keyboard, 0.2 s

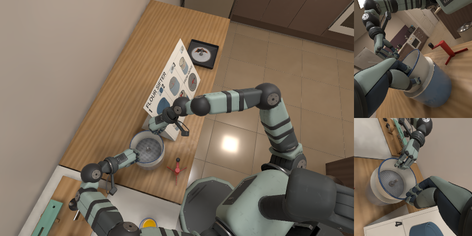R -39 769 287, 1 100 0, -98 1 -18, 0, tips 13 33 104, 18 45 106, 3 45 105, -11 43 102. L -127 828 179, 29 94 17, -73 33 -60, 0, tips 13 -33 104, 17 -43 105, 2 -42 103, -10 -42 101. Base. Camera 957, 5 91 42, 100 -5 0

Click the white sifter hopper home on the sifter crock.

R> a1 f1 thumb 0 1 0 middle 0 1 0
